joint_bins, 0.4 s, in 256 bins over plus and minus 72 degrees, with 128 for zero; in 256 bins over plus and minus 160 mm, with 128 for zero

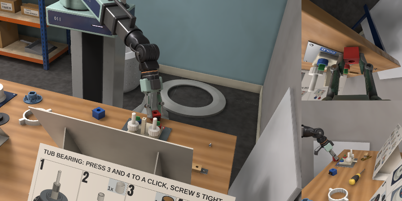R joints -51 76 66 66 -8 -46 15, 496 524 33, 39 33 -86, -65 76 0, 33. Torso joints 663. Base. Camera 1582 765 752, -83 -20 -51, -28 96 8

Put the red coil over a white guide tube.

131 141 128 128 135 114 113 74 128 128 128 128
